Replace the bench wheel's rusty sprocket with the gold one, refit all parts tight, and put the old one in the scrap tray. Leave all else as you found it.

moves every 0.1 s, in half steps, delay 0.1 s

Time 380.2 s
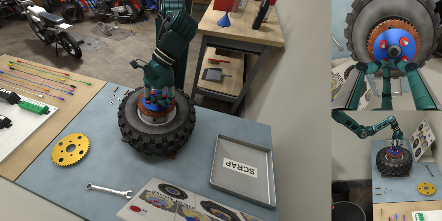C550 R495597343500600501579499561007t500488652i510506652m489506652e506552418

R502500501498420499500
R502500501498450499500
R502500501498472499500
R502500501498486499500t500517491i482489488m518489488
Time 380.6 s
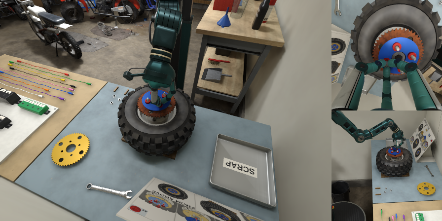C550 R495597343499600500530500595007t500488652i510506652m489506652e502556424

R502500501501494498500t500514493i485491491m515491491
Rm515491491
Rt500516491i483490488m517489489
Rt500514493i485491490m515490491
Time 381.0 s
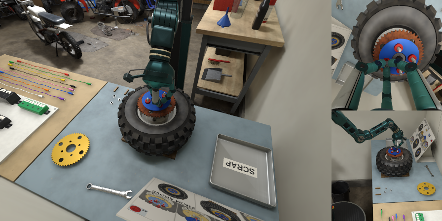C550 R495597343500600500524500597008t500488652i510506652m489506652e502556424

Rt500511495i488493493m511493494
R502500501500504500500t500504498i496498498m504497498
R502498501500510500500t500499500i501500500m499500500
R502500501500520500500t500499500i501501500
R502500501500536500500t500499500i501501500m499501500
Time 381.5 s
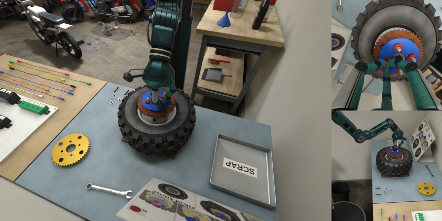C550 R495597343500600500527500596010t500487653i511507652m488507652e502556424

R502500501500566500500t500498500i502501500m498501500
R500500500500592500500t500495499i505503500m495503500
R500500500500604500500t500494499
R501498498502606501500
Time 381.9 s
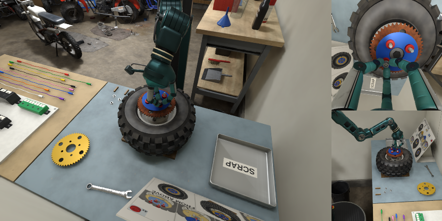C550 R495597344501600500568499573016t500483653i514508652m486508652e505554421

R500498497502606501500t500499500
R500498497500608500500
R500500497500608500500
R498498499502602501500
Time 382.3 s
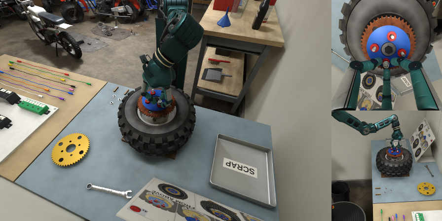C550 R496597343501600500600499500023t500479652i517510652m483510652e508543409

R499498502502576501500
R499498502500550500500
R500500500500528500500
R500500500500514500500
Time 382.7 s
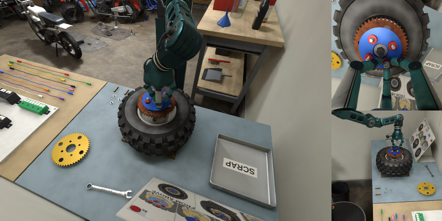C550 R495597343500600500583500444023t500480652i517510652m483510652e507529399

hold
hold
hold
R500500500500498500500t500505500i496498500m504498500
R500498500500496500500
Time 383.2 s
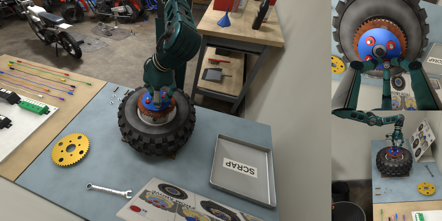C550 R495597343500600500579500439023t500480652i517510652m483510652e507527398

R500500500501496498500t500505500i496498500m504498500
R500500500501496498500t500505500i496498500m504498500
R500500500500496500500t500505500i496498500m504498500
R500500500500494500500t500503500i496498500m501500500
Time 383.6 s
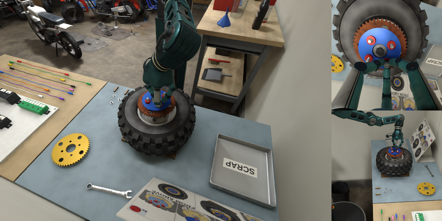C550 R495597343500600500581500441012t500486653i513507653m487508653e507527398

R500500500500486500500t500504498i494497497m506497497
R500500500500476500500t500511494i486492491m515491491
R501502498500448500500t500516490i480488485m521488485
R501500498500422500500t500513492i484491489m517490489
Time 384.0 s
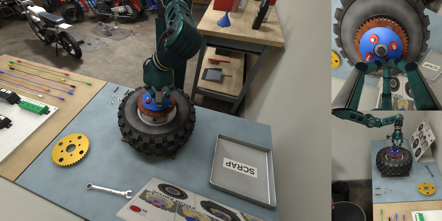C550 R495597343501600501589500455008t500488652i511506652m489507652e507530400

R502498501497410500500t500514492i484491489
R502500501497408500500t500515492i482489488m518489488
R502500501500408500500t500517490i480488486m521488486
R502498501500408500500t500518490i479488485m521487485
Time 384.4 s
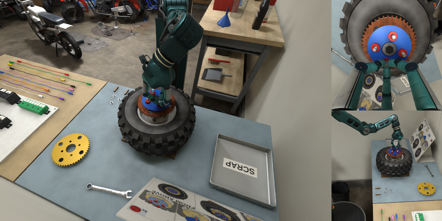C550 R495597343500600500598500521008t500488652i510506651m489506651e508545411

R502498501500408500500
R502500501498412499500
R502498501498432499500
R502498501498452499500
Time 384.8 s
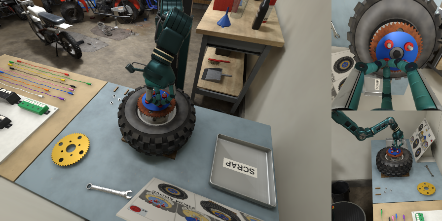C550 R495597343500600500564500577007t500488652i510506651m489506651e505553420

R502500501500472500500
R502498501500486500500
hold
hold
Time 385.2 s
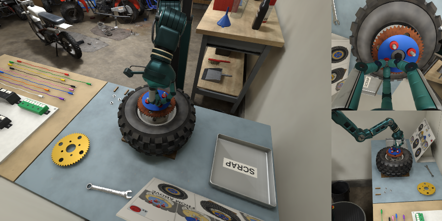C550 R495597343500600500548500588007t500488652i510506651m489506651e504555423

R502498501500504500500t500514493i484490490m516490490
R502498501500510500500t500505498i494497497m506496497
R502498501500522500500t500499500i501500500m499500500
R502498501500534500500t500499500
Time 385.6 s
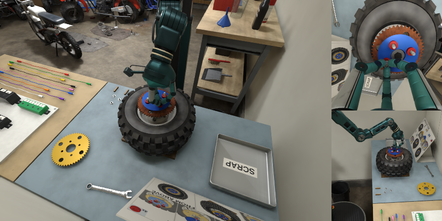C550 R495597343500600500553500585009t500487652i511506652m489506652e504555423

R502500501500558500500t500499499i501501499m499501499
R500502500500580500500t500499499i502501499m498501499
R500500500500588500500t500496499i504503500m495503500
R500500500500588500500t500495500i505503501
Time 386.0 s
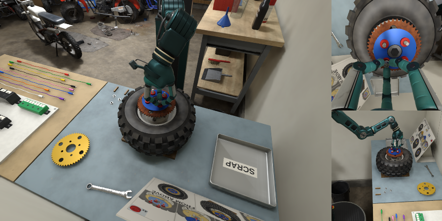C550 R495597343500600500587500550014t500484652i513508651m487508651e506552418

R500500500502590501500t500495500m497502501
R500498500502590501500t500498501i502501501
R500498497500588500500
R498498499500586500500
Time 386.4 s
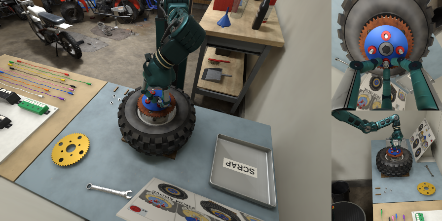C550 R496597343500600500599500484024t500479652i517510652m483510652e508542408

R500498500500568500500
R500500500500546500500
R499500502501528498500
R499498502501514498500
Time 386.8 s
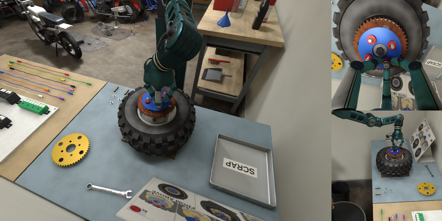C550 R495597343500600500581500442023t500480653i517510653m483510652e507529399

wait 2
R500500500500500500500
hold
Rt500503500i497499500m501499501
R500500500500498500500t500506500i496497500m503498501
R501500498500496500500i495497500m504498500
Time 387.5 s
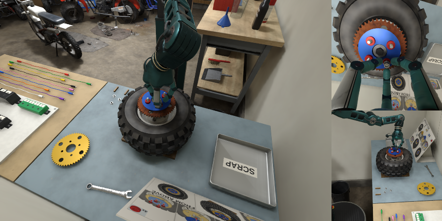C550 R495597343500600500579500439023t500480653i517510653m483510652e507526397

R501500498500494500500t500506500i495497500m505497500
R500500500t500506500i495497500m505497500
R500502500500496500500t500501500i497499500m505497500
R500502500500494500500t500504497i496497497m505497497
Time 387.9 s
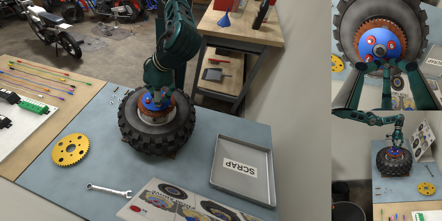C550 R495597343500600500581500441012t500486654i512507653m487508653e507527398

Rt500507495i491495494m508495494
R500502500500494500500t500511494i488493492m512493492
R500500500500488500500t500510496i489494494
R500498500500476500500m511494494
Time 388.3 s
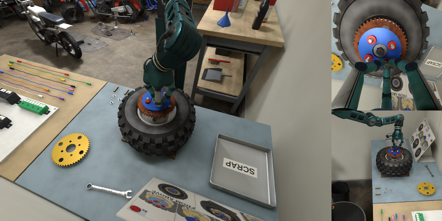C550 R495597343500600500583500445010t500487652i511506652m488507652e507528398

R501500498498442499500t500509496
R501500498498408499500
R502498501499394502500
R502500501499392502500
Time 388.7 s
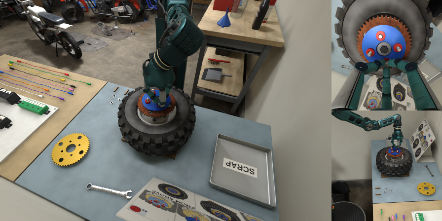C550 R495597343501600500599499484009t500487653i511506652m489506652e508539406

R502500501500392500500
R502500501500392500500
R502500501498392499500
R500500500498398499500
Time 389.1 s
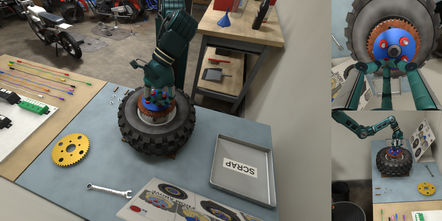C550 R495597343500600501579500562008t500487653i511506652m489506652e506552419

R500498500497422500500
R500496500500450500500
R500496500500472500500
R500498500500486500500
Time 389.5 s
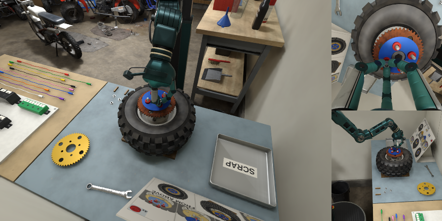C550 R495597343500600500530500595008t500487653i511506652m489506652e502556424

R500498503
hold
hold
R500500500
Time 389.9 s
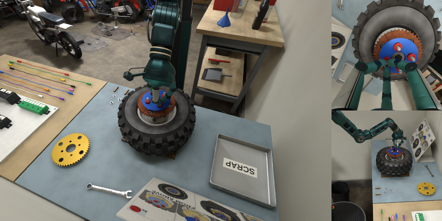C550 R495596343500600500524500597008t500487653i511506652m489506652e502556424

hold
Ri491493494m508494495
R500498500i491493494m508494495
R500484500i491493495m508494495
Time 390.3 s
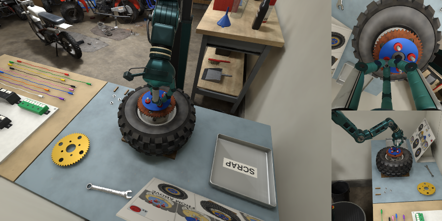C550 R495596343500600500524500597008t500487653i511506652m489506652e502556424

R499470502t500510495i491493495m508494495
R489462509500504500500i491493495m508494495
R475462520500510500500i491493494m508494495
R449476538500520500500t500509495i491493494m508494495
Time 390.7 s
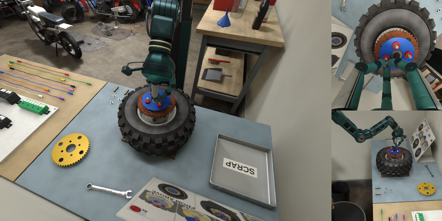C550 R495591344500600500525500597008t500487652i511506652m489506652e502556423

R428492554500530500500i491493494m508494495
R420500563501536498500i491493495m509494495
R416502565501536498500i492493495m509494495
R417502563502536501500i492493495m509494495
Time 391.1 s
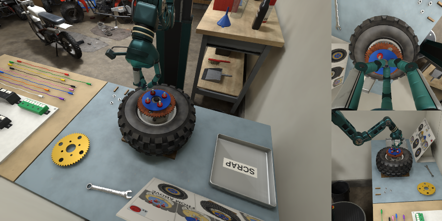C550 R480587355500600499545500589008t500488652i510506652m489506652e497559429

R417502563502536501500i491493495m509494495
R417502563502536501500i491493495m508494495
R416502565502536501500i491493495m508494495
R417500563502536501500i491493494m508494495
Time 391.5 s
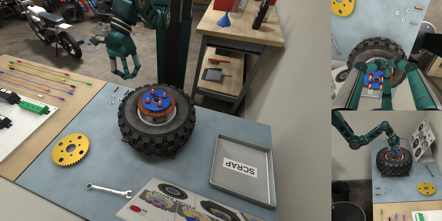C550 R462588369500600500567500574008t500488652i511506652m489506652e492563437

R417502563502536501500i491493494m508494495
R417502563500536500500i491492495m508494496
R420504563500536500500i492493495m508494495
R427508558502536501500i492493495m509494495
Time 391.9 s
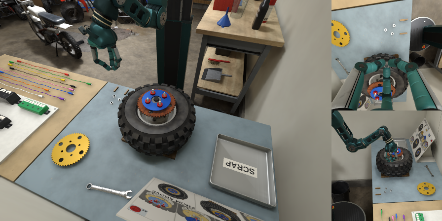C550 R443588383500600499585500552008t500488652i510506652m489506652e486564442

R433512551502536501500i491492495m509493495
R442518543502536501500i491492494m509494495
R450528537502534501500i491492494m508494495
R452546538502524501500i491492494m508494495
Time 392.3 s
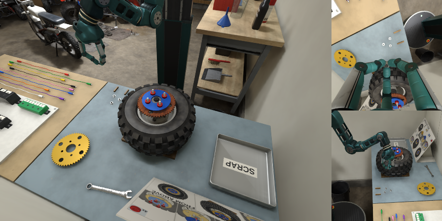C550 R428591395501600500596500527008t500488652i511506652m489506652e482564446

R452564538502512501500i492492495m509494495
R461582530i492492495m508494495
R475594520499502502500i492492495m508494496
R487602510i491492494m508493495
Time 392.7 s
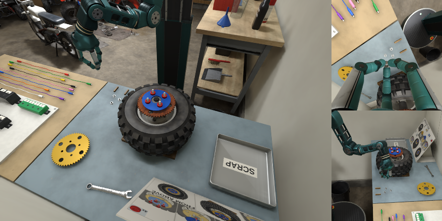C550 R418605403501600501599499515008t500488652i511506652m489506652e480565450

R496604502i491492494m508493495
R501604498i491492495m509493495
R504600498i492492495m509493495
R501584498i492492495m509493495
